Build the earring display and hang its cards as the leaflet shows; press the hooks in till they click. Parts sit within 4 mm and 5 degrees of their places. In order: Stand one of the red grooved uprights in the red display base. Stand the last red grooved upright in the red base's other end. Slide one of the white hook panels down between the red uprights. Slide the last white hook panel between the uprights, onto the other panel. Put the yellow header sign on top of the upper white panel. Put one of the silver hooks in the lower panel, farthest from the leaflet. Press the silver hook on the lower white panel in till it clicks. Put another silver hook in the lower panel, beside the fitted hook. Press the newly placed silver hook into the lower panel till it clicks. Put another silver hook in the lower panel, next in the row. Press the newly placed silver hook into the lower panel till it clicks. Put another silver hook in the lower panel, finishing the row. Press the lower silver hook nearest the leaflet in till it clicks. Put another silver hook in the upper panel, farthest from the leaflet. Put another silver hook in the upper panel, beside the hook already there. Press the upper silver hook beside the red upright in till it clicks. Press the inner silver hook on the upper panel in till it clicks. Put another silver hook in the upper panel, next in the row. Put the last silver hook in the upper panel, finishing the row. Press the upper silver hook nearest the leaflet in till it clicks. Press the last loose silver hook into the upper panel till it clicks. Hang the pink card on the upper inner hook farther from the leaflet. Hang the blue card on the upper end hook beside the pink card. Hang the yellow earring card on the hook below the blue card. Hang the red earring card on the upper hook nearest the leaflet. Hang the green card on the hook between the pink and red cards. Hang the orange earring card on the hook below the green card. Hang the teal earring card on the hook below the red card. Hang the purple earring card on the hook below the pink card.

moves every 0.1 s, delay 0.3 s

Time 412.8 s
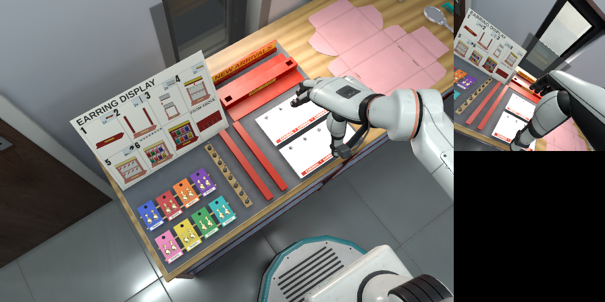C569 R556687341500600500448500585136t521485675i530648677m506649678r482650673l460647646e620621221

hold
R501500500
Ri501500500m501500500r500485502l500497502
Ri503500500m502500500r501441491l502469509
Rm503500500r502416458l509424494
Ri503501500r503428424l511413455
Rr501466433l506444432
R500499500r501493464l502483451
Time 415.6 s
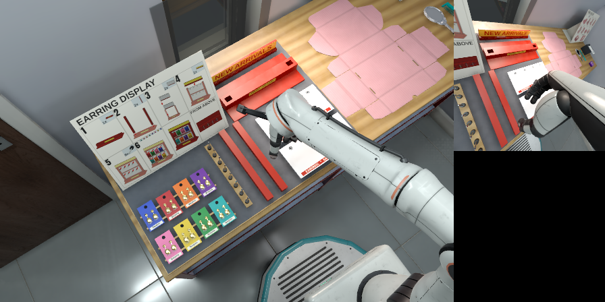C569 R537732346493596473550527583049t522531677i533602678m509601678r486557594l470555585e593625260

R491528499511517495500t499491503i501506502m500507503r500500502l500500502
R493523498510514496500m500504501l500500501
R495518498508510497500
R497513499506507498500t500497500
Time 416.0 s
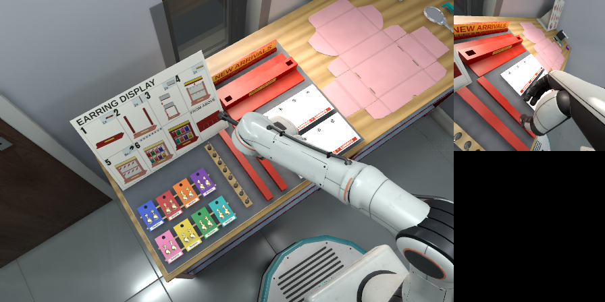C569 R532746347497599489574509566033t522541675i533596677m509596677r486557593l470555584e581631266

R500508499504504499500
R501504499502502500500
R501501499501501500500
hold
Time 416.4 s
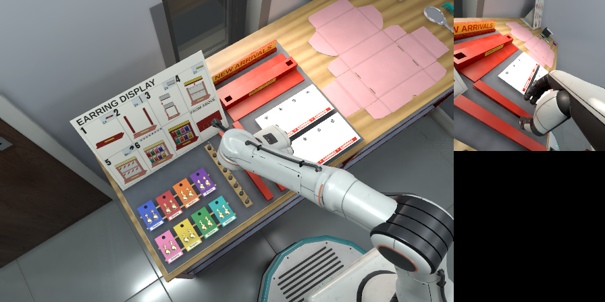C569 R530752347500600499582500558046t521533677i534600678m509600678r486557594l470555585e575634268

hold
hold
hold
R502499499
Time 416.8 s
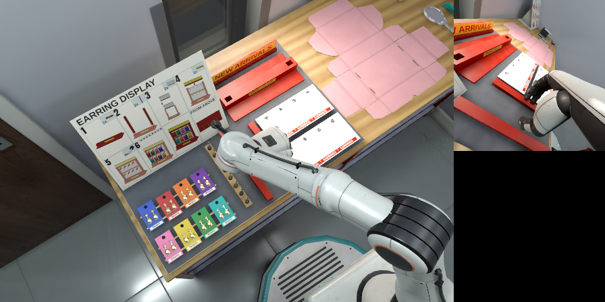C569 R530753347500600500582500557046t521533677i534600678m509600678r486557594l470555585e574635268

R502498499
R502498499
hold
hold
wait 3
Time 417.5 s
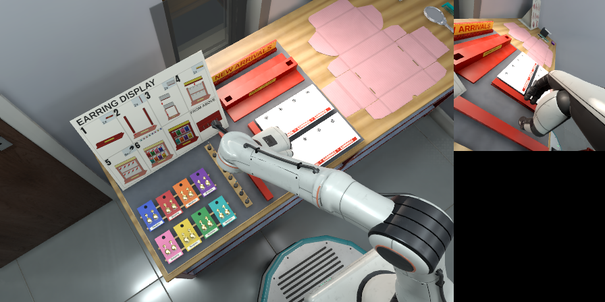C569 R530752347500600500582500557046t521533677i534600678m509600678r486557594l470555585e575634268

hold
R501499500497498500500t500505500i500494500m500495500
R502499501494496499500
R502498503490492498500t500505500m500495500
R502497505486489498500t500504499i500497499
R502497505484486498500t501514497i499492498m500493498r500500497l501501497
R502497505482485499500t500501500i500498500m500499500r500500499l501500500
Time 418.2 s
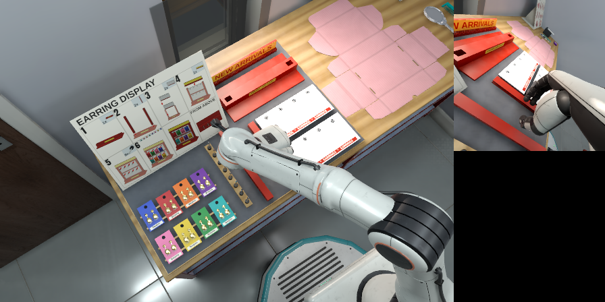C569 R531752347502600491578503562036t521538676i534595678m509596678r486557594l470555585e575635269

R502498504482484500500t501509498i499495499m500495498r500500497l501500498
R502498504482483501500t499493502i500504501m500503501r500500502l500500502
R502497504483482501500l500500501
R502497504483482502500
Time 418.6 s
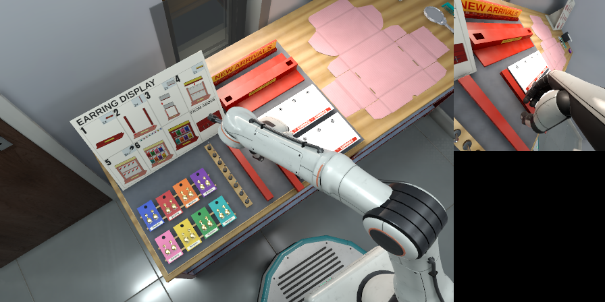C569 R531751348510594467563520575025t522544675i533590677m509592677r486557592l470556583e574638275

R502498503483482503500
R501498503484482504500
R501498503485482506500
R502498503486482507500
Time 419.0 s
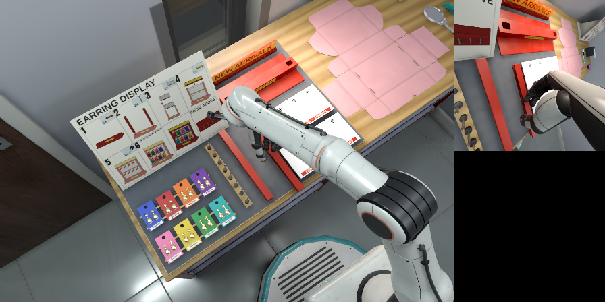C569 R532750348520583447541542581032t521540677i533593678m509594678r486557594l470556584e574643282

R503498503486482507500
R502499502487481507500
R502499502488481508500
R502498501488481509500
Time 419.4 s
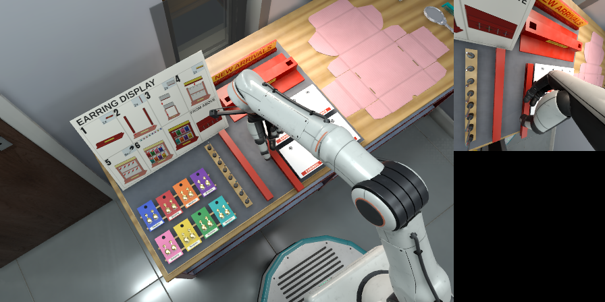C569 R533749349530571437514562577033t521539677i533593678m509594678r486557594l470556584e574647287

R502498502489481510500
R503499502490480511500
R503498501491481512500
R503498501491481512500
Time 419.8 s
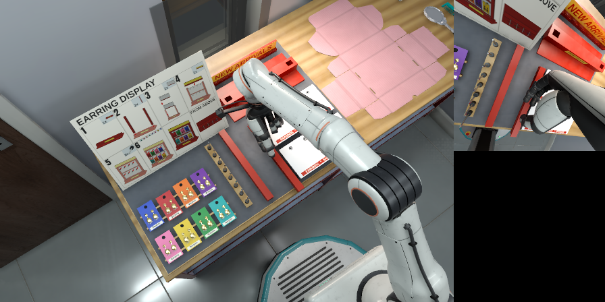C569 R534748350541564435484575564033t521539677i533593678m509594678r486557594l470556584e574650292

R503499501492481512500
R503499500493480513500
R503498500495481514500
R504498500496481514500
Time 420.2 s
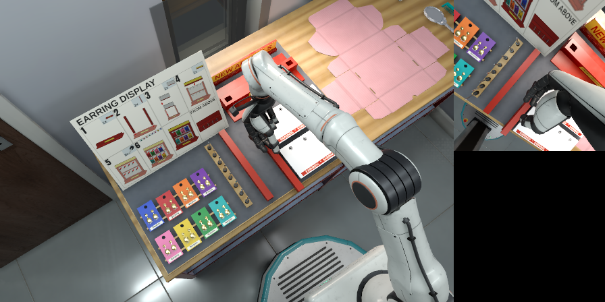C569 R535748351550563440453577543033t521539677i533593678m509594678r486557594l470556584e576652295

R504499500497481514500
R504500499497481514500
R504500499498481515500
R504499500499481515500
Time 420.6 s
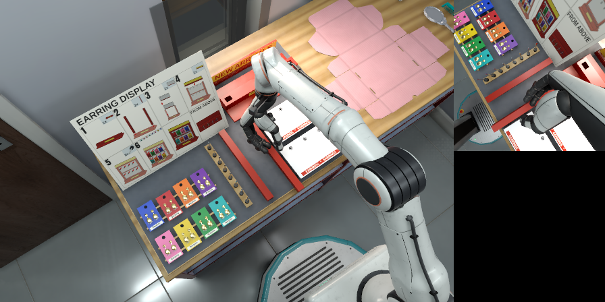C569 R537748352553570452429567520033t521539677i533593678m509594678r486557594l470556584e579651296

R504499499500481515500
R504500499501482516500
R505500498502482516500
R505500499504482516500
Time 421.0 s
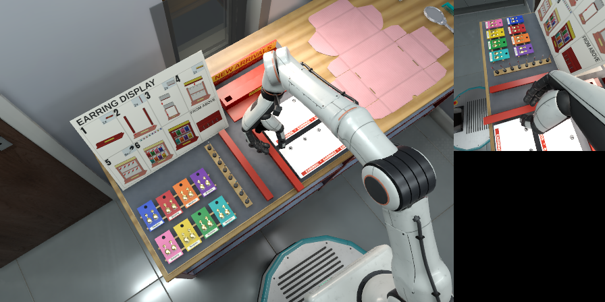C569 R538749353548581466413549495033t521539677i533593678m509594678r486557594l470556584e582649295

R505501498505483515500
R505501498505483515500
R505501498505484515500
R504501498506486514500
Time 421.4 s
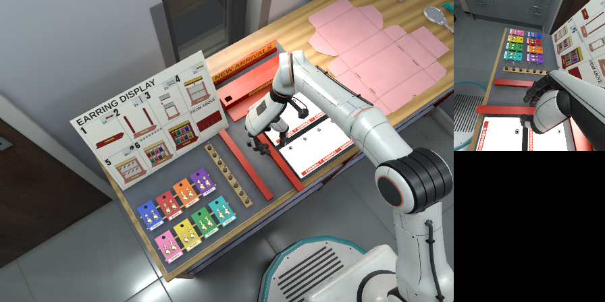C569 R538750353535592482409529472033t521539677i533593678m509594678r486557594l470556584e587644292

R503501498506488512500
R504501498505489510500
R503501498504491508500
R502501498503493506500
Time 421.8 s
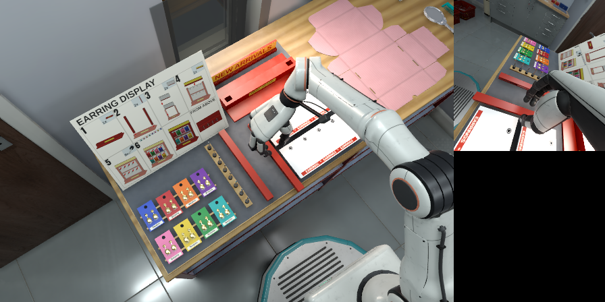C569 R539751354517599497413514453033t521539677i533593678m509594678r486557594l470556584e591640290

R502500499502496504500
R502499500502498502500
R501499499501499501500
hold
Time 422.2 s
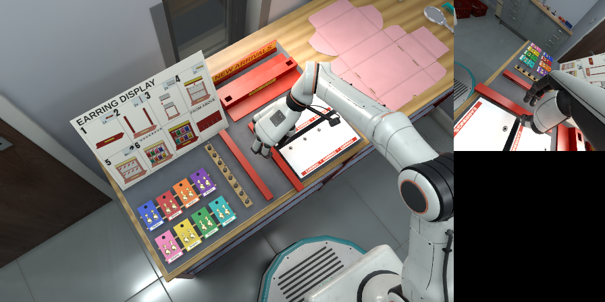C569 R539752354507600504417508444033t521539677i533593678m509594678r486557594l470556584e593639288

hold
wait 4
R501505499t500506500i500496500m500496500
R500512499
R500519499499500501500t500506500i500495500m500495500
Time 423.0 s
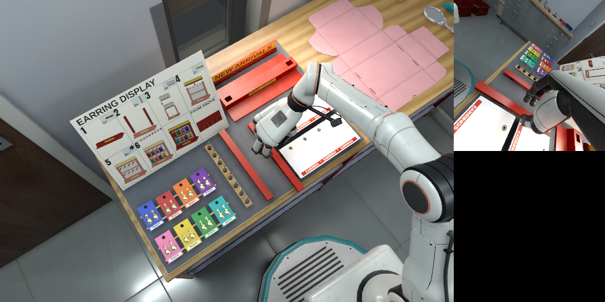C569 R539752354506600505418508444033t521539677i533593678m509594678r486557594l470556584e593639288

R500521499t500505500i500495500m500495500
R501516499t500504500i500495500
R500508499t500505500i500495500m500495500
R501504499t501508498i500497499m500498499r500500499
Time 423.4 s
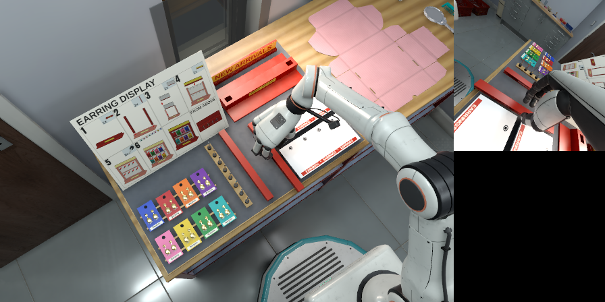C569 R539758353506600503418506444022t521545677i533589678m509589678r486557594l470556584e592641291

Rt503523492i498490496m500491496r500500496l500501497
Rt504537485i497484494m499485493l501500496
Rt505540483i497481493m499483492r500500496l501501496
Rt505540483i497480493m499482492r500500496l501501496
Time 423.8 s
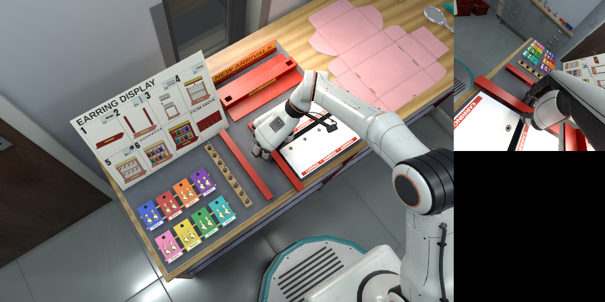C569 R539762353505600504418506444020t521546677i534587678m509587678r486557593l470556584e592642292

Rt505539484r500500496
Rr500501496l501501497
Rr500501496l500501497
hold
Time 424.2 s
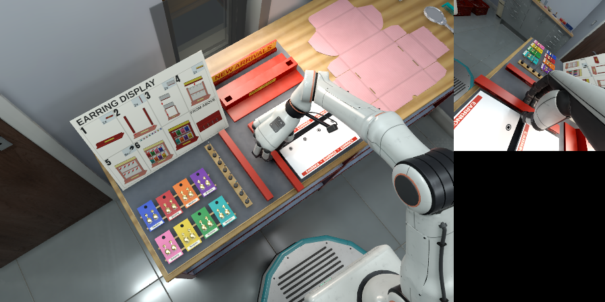C569 R539762354505600504418506444017t521548676i534586678m509587677r486557588l470557579e592642292

R501499499r499501496l500501497
R501496499
R500489499r500501497l500501497
R500481500500501500500
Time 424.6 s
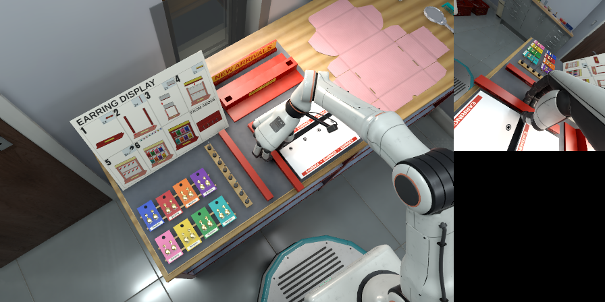C569 R539762354505600504418506444017t521548677i533586678m509586677r486558584l469558576e592642292

R501477502497505499500r500502498
R501476504495510499500
R501479506492515498500
R502483508490519497500
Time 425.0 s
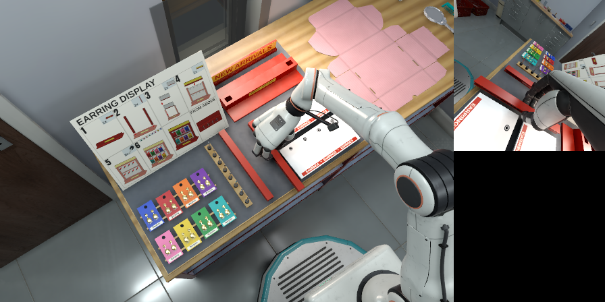C569 R539756354505600503417506445017t521548677i533586678m509587678r486559580l469559573e593640290

R503487510489521497500
R503488511489521497500
R503488512489521498500
R504489513488521498500
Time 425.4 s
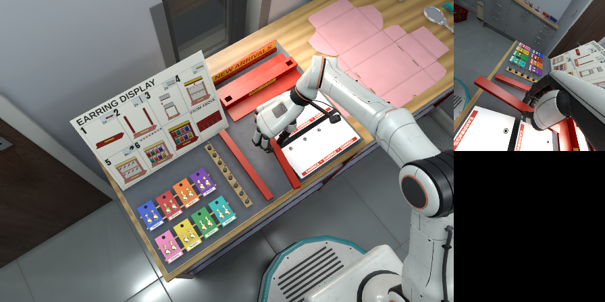C569 R539748356508599488406504466017t521548677i533586678m509587678r486560580l469559572e595641292

R505489514488521498500
R504490515488521498500
R504491515488521498500
R505491514488520498500
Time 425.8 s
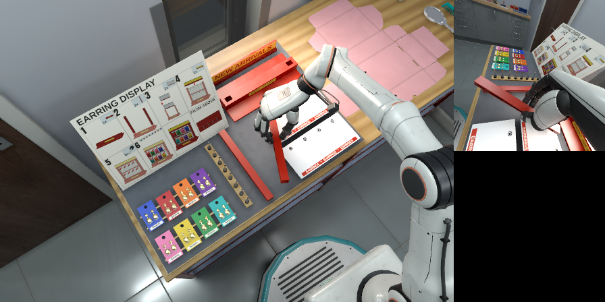C569 R541743361505595468400504497017t521548677i533586678m509587678r486560580l469559572e597644296

R506492513487520498500
R505492514487520499500
R505493515487520499500
R506493514486519499500
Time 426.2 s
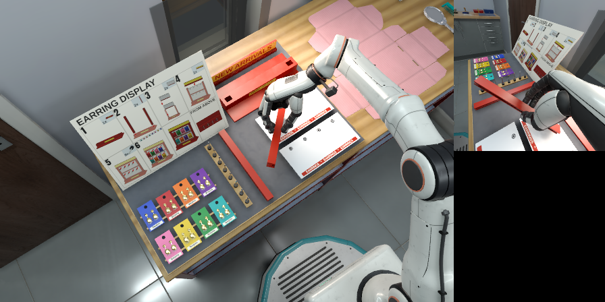C569 R542739366495586450404510527017t521548677i533586678m509587678r486560580l469559572e600647300

R507493514486519499500
R506493514486519499500
R506493514485519500500
R506494513485519500500
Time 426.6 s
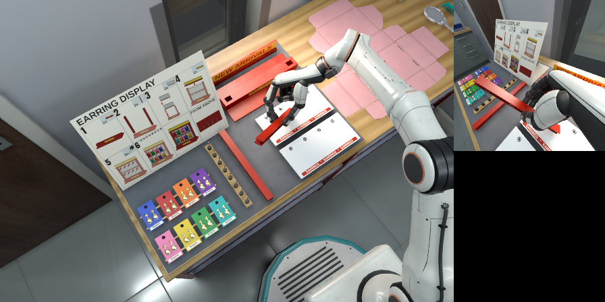C569 R543736372479574436417521551017t521548677i533586678m509587678r486560580l469559572e603651304

R506495512485519500500
R505494512485519500500
R506495513485518500500
R506495513484518501500
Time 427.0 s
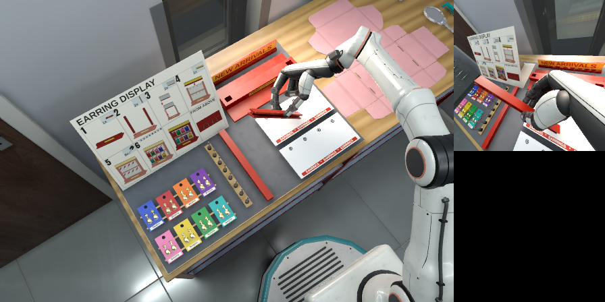C569 R545733379460558429434535567017t521548677i533587678m509587678r486560580l469559572e606653306

R506495513484518501500
R506495512484518501500
R506495511484518501500
R505496511483517502500
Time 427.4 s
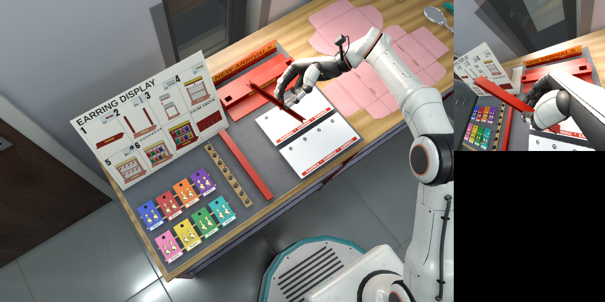C569 R546730385440541431454552572017t521548677i533587678m509587678r486560580l469559572e609655308

R505496511483517502500
R505496511483517502500
R504494511483516503500
R504495511483516503500
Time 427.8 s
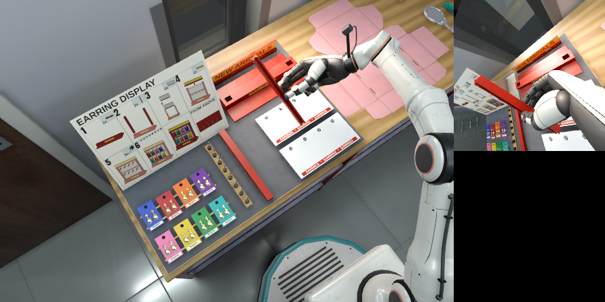C569 R547727391422522442471569566017t521548677i533587678m509587678r486560580l469559572e612655308

R504496511482516503500
R504496510482516503500
R504496509482515503500
R503495509482515504500
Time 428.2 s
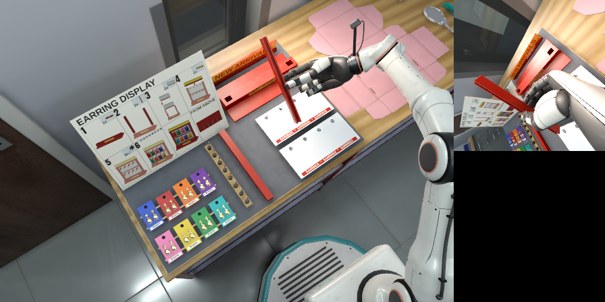C569 R548725397409505460483585551017t521548677i533587678m509587678r486560580l469559572e614655308

R503496510482515504500
R503495511482514505500
R502495510482514505500
R502495510481514505500
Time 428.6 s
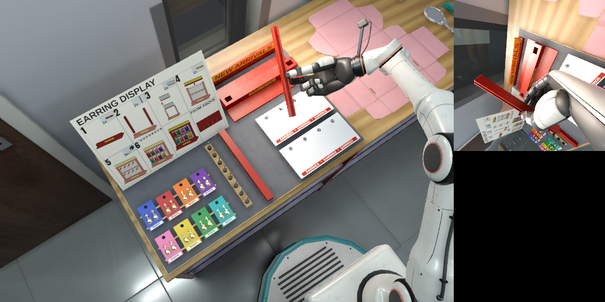C569 R550723404402492483487595528017t521548677i533587678m509587678r486560580l469559572e615653307

R502495510481514505500
R502495510481514506500
R502495510481513506500
R501495509482512506500
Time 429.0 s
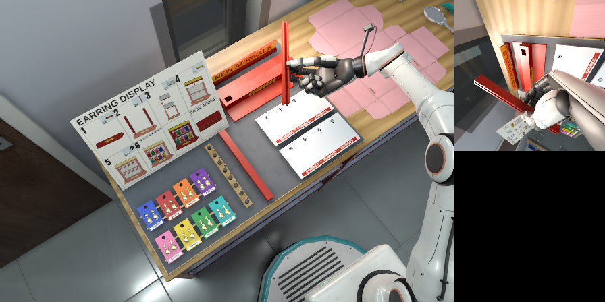C569 R550721410402483509483599503017t521548677i533587678m509587678r486560580l469559572e615652306

R501496505489507504500
hold
hold
R500499499501500500500
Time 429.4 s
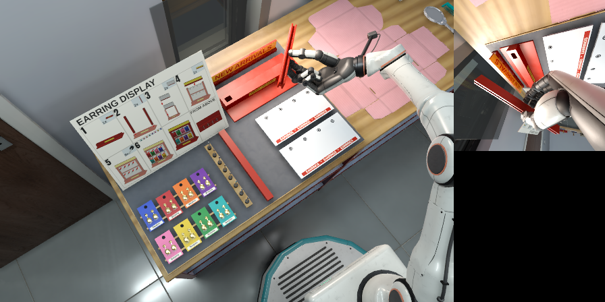C569 R551719416407481532473594480017t521548677i533587678m509587678r486560580l469559572e615652305

hold
hold
hold
hold
R499498498
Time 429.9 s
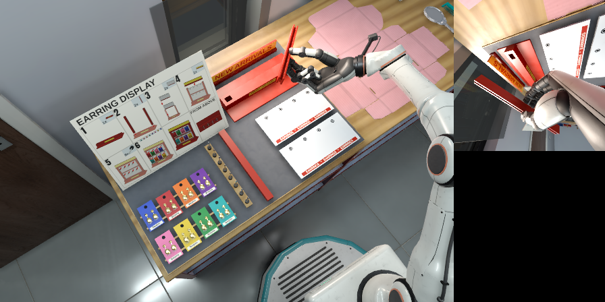C569 R551719416408480533473594480017t521548677i533587678m509587678r486560580l469559572e615652305

hold
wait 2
R500497504492506503500
R500495510483511506500
R500494511480512507500
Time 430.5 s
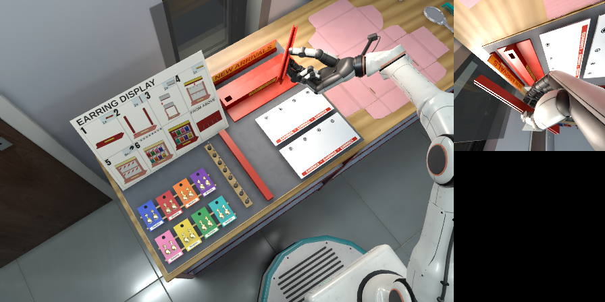C569 R551719416407480533473594480017t521548677i533587678m509587678r486560580l469559572e615651305

R501494511480512508500
R501494511481512508500
R500494511481512508500
R500494512481511509500
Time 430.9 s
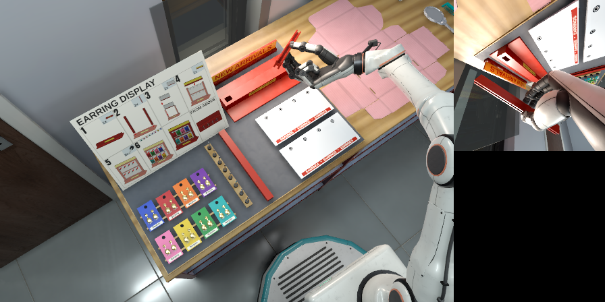C569 R552717422417484553459582460017t521548677i533587678m509587678r486560580l469559572e615651305

R500494512481511509500
R501494513480511510500
R501493513481510510500
R501495512482509510500
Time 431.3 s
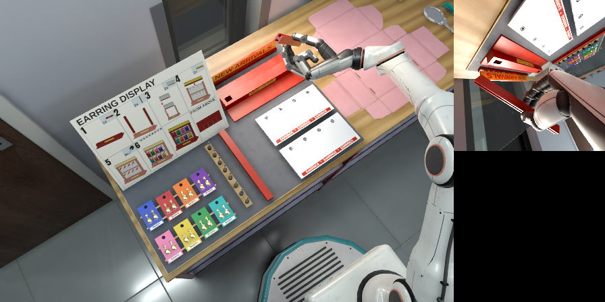C569 R553716429429493570441562447017t521548677i533587678m509587678r486560580l469559572e614652305

R500495512483509510500
R500495511483508509500
R501495510484508509500
R501496509487507508500
